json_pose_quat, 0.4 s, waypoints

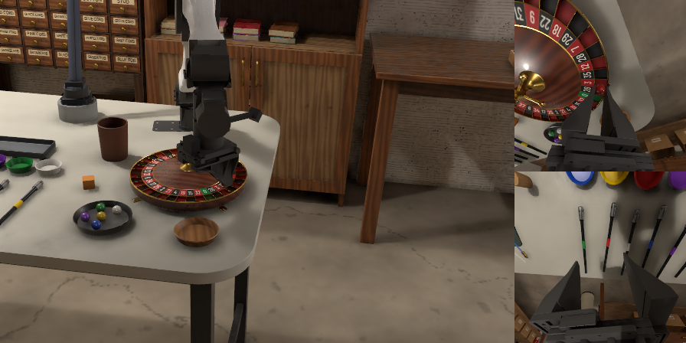R 399 -299 127, -2 -3 -100, -6 100 -3, 75. L 455 376 55, 0 0 -100, 81 59 0, 17. Camera 1506 332 621, -88 9 -46, 8 100 4
{"right": {"position": [0.399, -0.299, 0.127], "rotation": [0.010, 0.032, -0.999, 0.015], "gripper": 0.075}, "left": {"position": [0.455, 0.376, 0.055], "rotation": [0.000, 0.454, 0.891, -0.002], "gripper": 0.017}}

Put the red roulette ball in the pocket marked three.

{"left": {"position": [0.455, 0.376, 0.048], "gripper": 0.015}}
